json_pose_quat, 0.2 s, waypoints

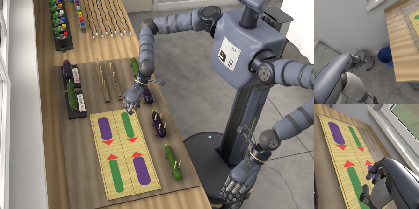R 552 -86 855, 10 6 -99, 86 50 12, 5, tips 18 32 106, 18 62 108, 6 43 74, -10 40 66, -22 39 59. L 430 510 973, 0 0 -100, -97 -22 0, 96, tips 15 12 123, 21 -106 124, 4 -106 125, -13 -107 122, -28 -104 102. Base. Camera 1068 981 2042, -37 -62 -69, -88 46 6
{"right": {"position": [0.552, -0.086, 0.855], "rotation": [0.029, 0.500, 0.864, 0.051], "gripper": 0.005, "thumb": [0.018, 0.032, 0.106], "index": [0.018, 0.062, 0.108], "middle": [0.006, 0.043, 0.074], "ring": [-0.010, 0.040, 0.066], "little": [-0.022, 0.039, 0.059]}, "left": {"position": [0.430, 0.510, 0.973], "rotation": [0.001, -0.782, 0.623, 0.000], "gripper": 0.096, "thumb": [0.015, 0.012, 0.123], "index": [0.021, -0.106, 0.124], "middle": [0.004, -0.106, 0.125], "ring": [-0.013, -0.107, 0.122], "little": [-0.028, -0.104, 0.102]}, "base": [0.000, 0.000, 0.000]}

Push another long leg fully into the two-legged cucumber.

{"right": {"position": [0.558, -0.140, 0.854], "rotation": [0.031, 0.540, 0.839, 0.050], "ring": [-0.010, 0.040, 0.065], "little": [-0.021, 0.039, 0.059]}}
